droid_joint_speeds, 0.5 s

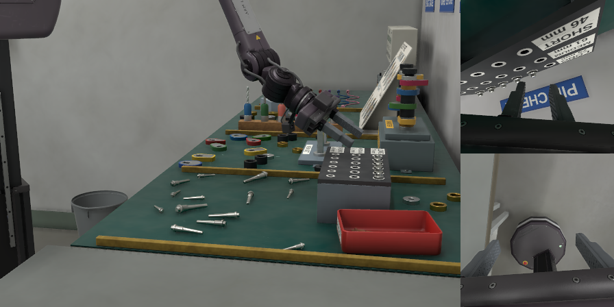R joints -8 1 -2 112 3 -104 24, 403 -215 1004, 0 0 -100, -41 -91 0, 110. L joints 46 95 -111 87 30 -18 86, 388 686 1040, 74 43 -51, -29 90 34, 34. Torso joints 946. Base. Camera 1348 -226 1311, -83 51 -23, 53 85 -1

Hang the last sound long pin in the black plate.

[0.00, 0.00, 0.00, 0.00, 0.00, 0.00, 0.00, 0.00, -0.07, 0.31, 0.18, 0.32, -0.50, 0.16, -0.57, 0.69, 0.000, 0.000, 0.000, 0.000]
